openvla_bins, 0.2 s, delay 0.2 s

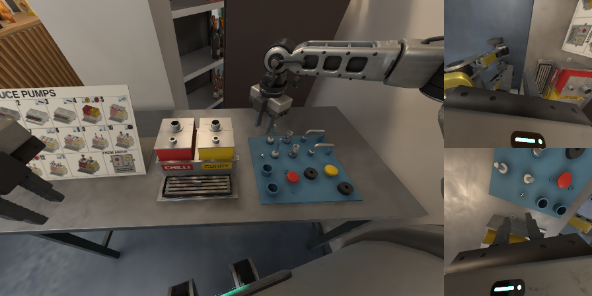R 131 -70 526, 0 66 75, 57 61 -54, 32. L -262 85 238, 0 66 75, 10 -75 66, 22. Base. Head -17 49. Camera 1266, 0 -66 -75

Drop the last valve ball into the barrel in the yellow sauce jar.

131 143 144 128 130 128 73 128 128 128 128 128 128 51 128 128 128 128 128
